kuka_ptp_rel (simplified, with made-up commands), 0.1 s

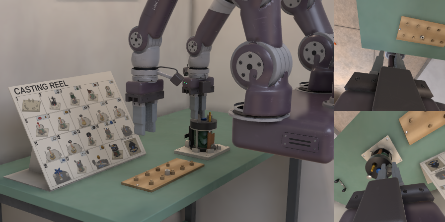R joints 3 27 30 88 0 34 -162, 465 -212 986, -1 0 -100, 36 93 0, 17. L joints 0 7 33 111 0 29 0, 369 190 1033, 0 0 -100, -1 -100 0, 32. Torso joints 797. Base. Camera -401 1183 1348, 57 -80 -21, -81 -58 1

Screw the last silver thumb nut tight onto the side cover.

R: PTP_REL {A1 -0.06, A2 0.30, A3 0.15, A4 -0.09, A5 0.00, A6 -0.35, A7 0.06}
R: GRIP(11.8)
